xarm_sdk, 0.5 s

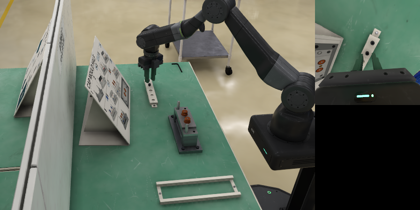R 549 -441 51, 0 0 -100, -87 -49 0, 26. Base. Camera 797 1026 917, -16 -81 -56, -99 17 4
arm.set_servo_cartesian([548.9, -441.1, 51.3, -179.9, -0.1, -60.7])
arm.set_gripper_position(198)
base.move(0.0, 0.0, 0.0)

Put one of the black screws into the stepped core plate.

arm.set_servo_cartesian([549.7, -440.6, 34.6, -179.8, 0.0, -60.8])
base.move(0.0, -0.1, 0.0)
